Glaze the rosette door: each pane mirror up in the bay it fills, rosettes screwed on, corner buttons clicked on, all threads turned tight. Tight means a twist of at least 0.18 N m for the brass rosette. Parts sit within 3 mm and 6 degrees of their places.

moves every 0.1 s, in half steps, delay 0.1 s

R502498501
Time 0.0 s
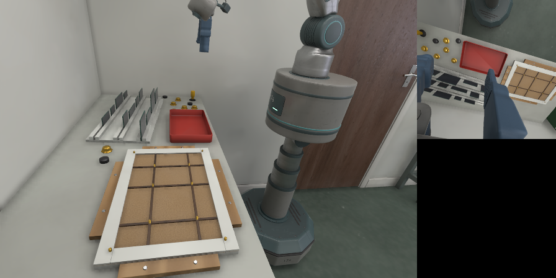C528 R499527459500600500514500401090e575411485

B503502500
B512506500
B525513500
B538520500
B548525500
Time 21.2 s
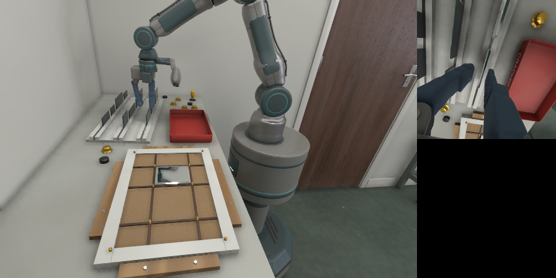C528 R447587463500600500600500507026e529474465

R498546499500500500494
R498542499
R498534499
R500518500
R502510501500500500480
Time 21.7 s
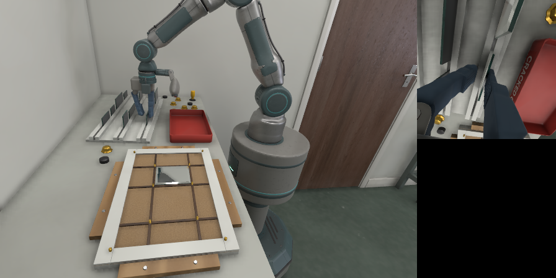C528 R446596463500600500600500507020e524476465

hold
hold
hold
R503496499
R503486499
R503472499
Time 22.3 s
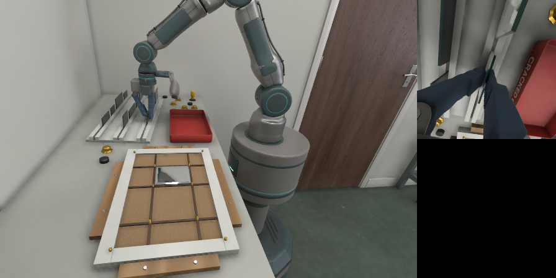C528 R446597463500600500600500508004e524476465

R503460499
R502456501
R500454500
R502454496
R507462483499502502500
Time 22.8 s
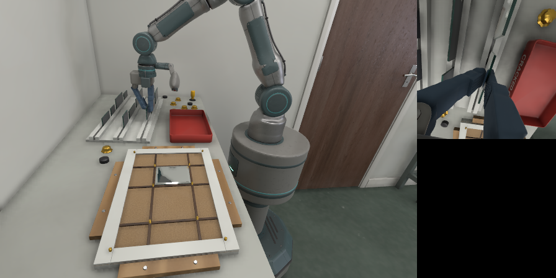C528 R446587463500600500600500507004e529474465

R514472466499508502500
R526486432501516503500
R536496401501524503500
R542500377500528504500
R546502370499532506500
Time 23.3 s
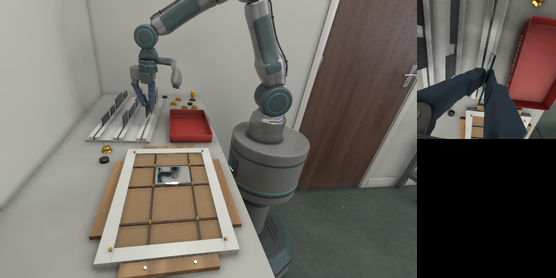C528 R451583447498600501600502495004e535471459

R548502366499536506500
R548502366501540507500
R548502366501546507500
R548504366502550508500
R547504368502554508500
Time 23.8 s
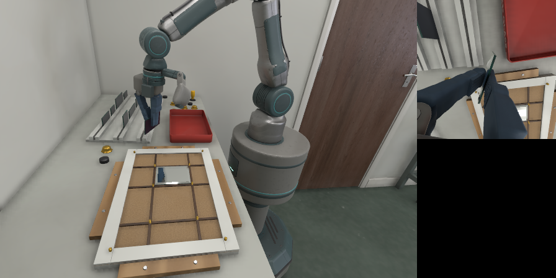C528 R462584414492600505592509461004e540471448

R547504368503558506500
R547502368503560506500
R547502368505558507500
R547502371505554507500
R547502371503550506500
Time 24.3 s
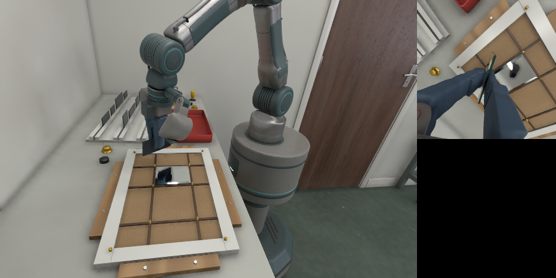C528 R473585381490598515561518423004e538478429

R547502371503544506500
R548502369504540505500
R548502369504536502500
R546502373502532501500
R541506388502528501500
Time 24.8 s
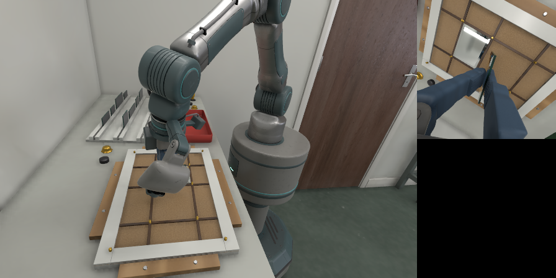C528 R485586348493597523529524407004e536492407

R535514407502522501500
R522522443502514501500
R511526476
R504518497
hold
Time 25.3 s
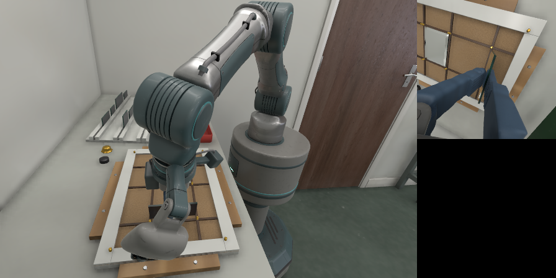C528 R490592331496596526516526405004e536503396

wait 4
R501496503
R500496504
hold
R503496504500502500500
hold
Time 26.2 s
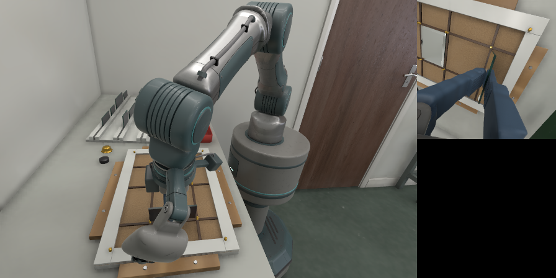C528 R490592331496597526516526405004e536503396

hold
hold
R501496503
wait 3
R502506501499500506500
R504516502497498510500
R504518502498498508500
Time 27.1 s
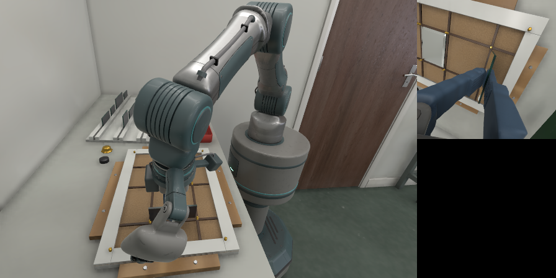C528 R490593331494597525515526405004e537502396

R503510504
R503504504
R505500503
R507498504
R507496504
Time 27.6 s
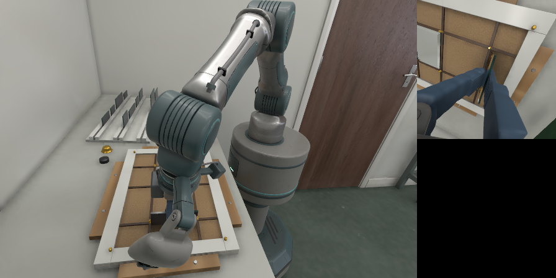C528 R491596331492596525515526405004e537502396

R504498502500500496500
R504500502500500491500
R499502502502500492500
R499500502502500496516
hold
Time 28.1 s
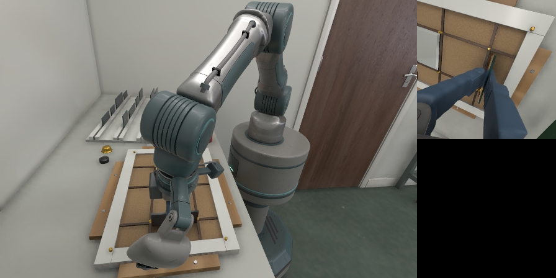C528 R491596332496597526516526405004e536503395

hold
hold
R502498501498500499512
R504496493497500501500
R504494484496502500500
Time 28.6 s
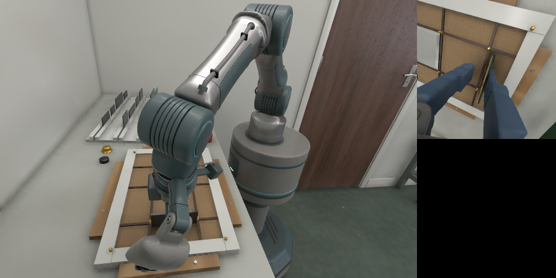C528 R491597331496597525516526405034e535504395

R506494476494500499500
R505496473492500498500
R506498476491500500500
R506502481491500500500
R506510485491500500500
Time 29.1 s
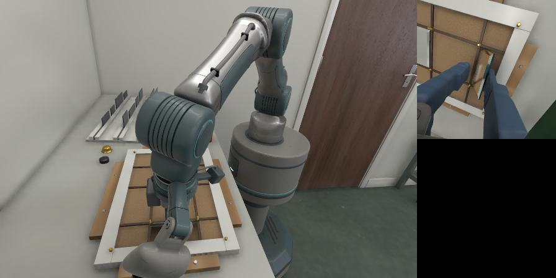C528 R492596325497598520516520403034e536505394

R504514489492500498500
R502510492492502498500
R501502494494500499500
R503498495
R504496493
